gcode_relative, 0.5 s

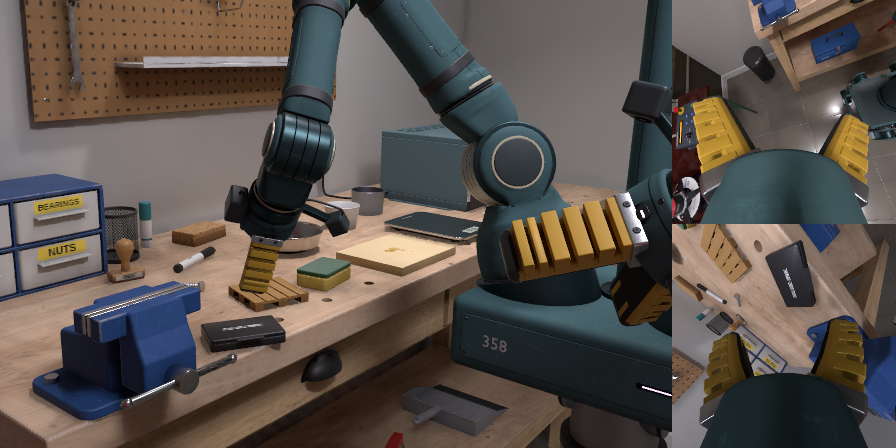R 353 -395 146, -17 -57 -80, 59 59 -54, 75. L 535 95 261, 1 -78 -63, -86 31 -41, 87. Camera 997 264 417, -76 -61 -24, -63 78 2

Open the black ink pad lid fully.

T1 G91 G1 X0.8 Y-12.3 Z-34.7 A-9.1 B10.2 C14.8 S74.0
